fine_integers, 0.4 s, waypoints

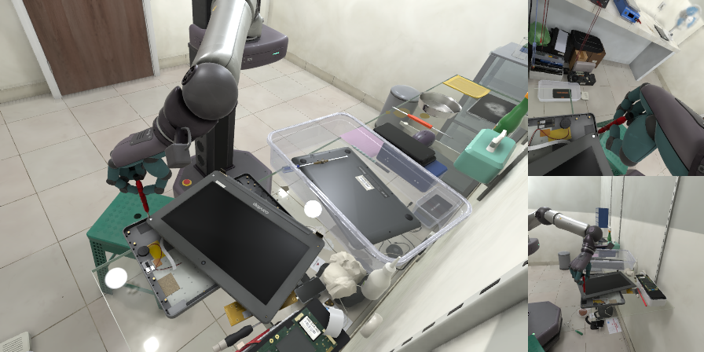R 504 -567 98, -1 -5 -100, -63 -77 5, 1, tips 18 34 106, 19 55 108, 7 45 63, -11 44 56, -22 42 51. Camera 878 -664 503, -48 53 -70, 65 75 12
50363,-56696,9807,29054,-10394,85,70,1765,3436,10650,1902,5480,10775,670,4532,6296,-1059,4357,5595,-2212,4217,5132

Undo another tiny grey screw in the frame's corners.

50261,-56467,9523,28714,-11410,-30,0,1792,3924,10447,1977,4982,10542,670,4537,6292,-1078,4372,5562,-2167,4216,5136
